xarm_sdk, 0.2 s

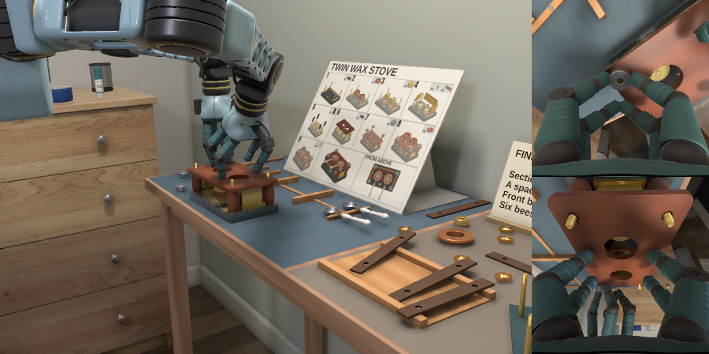R 426 -169 911, 0 47 -88, -100 0 0, 60, tips 18 -38 131, 19 38 131, -19 37 131, -19 -38 131. L 448 -57 904, 1 0 -100, -58 -81 0, 18, tips 19 17 130, 19 -18 131, -19 -6 126, -19 6 127. Base. Camera -62 -1103 1179, 49 83 -27, 85 -52 -3
right.set_servo_cartesian([425.7, -169.5, 911.1, 179.9, 28.1, -90.0])
right.set_gripper_position(455)
right.move_thumb(18.4, -38.0, 130.9)
right.move_index(18.6, 37.9, 130.9)
right.move_middle(-18.6, 37.4, 131.1)
right.move_ring(-18.6, -37.5, 131.2)
left.set_servo_cartesian([448.2, -56.9, 903.7, -179.9, -0.3, -35.6])
left.set_gripper_position(138)
left.move_thumb(18.8, 16.7, 130.5)
left.move_index(18.6, -17.6, 131.2)
left.move_middle(-18.6, -5.7, 126.4)
left.move_ring(-18.6, 5.6, 126.7)
base.move(0.0, 0.0, 0.0)

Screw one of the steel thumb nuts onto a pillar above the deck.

right.set_servo_cartesian([425.8, -168.9, 900.5, 179.9, 28.6, -89.8])
right.set_gripper_position(473)
right.move_thumb(19.4, -41.6, 131.3)
right.move_index(18.6, 37.8, 132.1)
right.move_middle(-18.6, 37.7, 131.1)
right.move_ring(-18.6, -37.6, 131.1)
left.set_servo_cartesian([458.5, -50.0, 903.1, -180.0, 0.2, -72.1])
left.set_gripper_position(27)
left.move_thumb(18.5, 0.6, 123.9)
left.move_index(18.6, 7.4, 119.9)
left.move_middle(-18.6, 5.2, 120.8)
left.move_ring(-18.6, -4.8, 121.5)
base.move(-0.1, 0.0, 0.0)
